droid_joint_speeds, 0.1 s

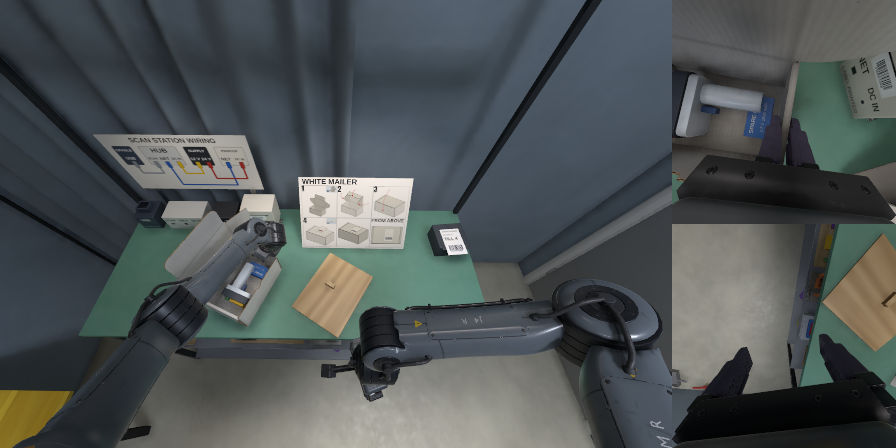R joints 79 17 -112 118 -70 -22 -108, 292 -45 212, 1 4 -100, 89 45 3, 94. L joints 47 18 -49 36 -42 -65 -38, 611 359 98, 11 46 -88, 97 -23 0, 13. Torso joints 669. Base. Camera 230 12 940, 55 9 -83, 17 -99 0

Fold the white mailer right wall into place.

[0.00, 0.00, 0.00, 0.00, 0.00, 0.00, 0.00, 0.00, -0.09, 0.10, -0.05, 0.28, -0.11, -0.02, 0.05, 1.00, 0.000, 0.000, 0.000, 0.00]
